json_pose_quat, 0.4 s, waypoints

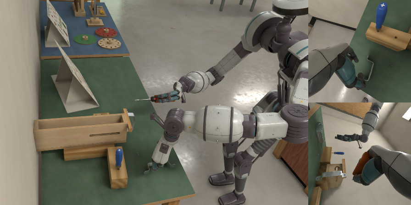R 726 31 999, 98 15 -14, -6 85 52, 36, tips 27 30 154, 31 87 155, 6 85 154. L 791 367 919, -26 -48 -84, -46 -70 54, 28, tips 24 -24 135, 25 -91 136, 8 -54 93. Base. Camera 1146 1197 1888, -26 -76 -60, -97 23 13
{"right": {"position": [0.726, 0.031, 0.999], "rotation": [0.615, 0.148, 0.740, 0.227], "gripper": 0.036, "thumb": [0.027, 0.030, 0.154], "index": [0.031, 0.087, 0.155], "middle": [0.006, 0.085, 0.154]}, "left": {"position": [0.791, 0.367, 0.919], "rotation": [0.278, 0.920, -0.269, -0.059], "gripper": 0.028, "thumb": [0.024, -0.024, 0.135], "index": [0.025, -0.091, 0.136], "middle": [0.008, -0.054, 0.093]}, "base": [0.000, 0.000, 0.000]}

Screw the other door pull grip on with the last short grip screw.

{"right": {"rotation": [0.615, 0.148, 0.741, 0.227], "gripper": 0.020, "thumb": [0.027, 0.058, 0.146], "index": [0.030, 0.069, 0.151], "middle": [0.005, 0.078, 0.152]}, "left": {"position": [0.802, 0.352, 0.903], "rotation": [0.169, 0.910, -0.377, -0.027], "gripper": 0.011, "thumb": [0.024, -0.034, 0.133], "index": [0.026, -0.078, 0.135]}}
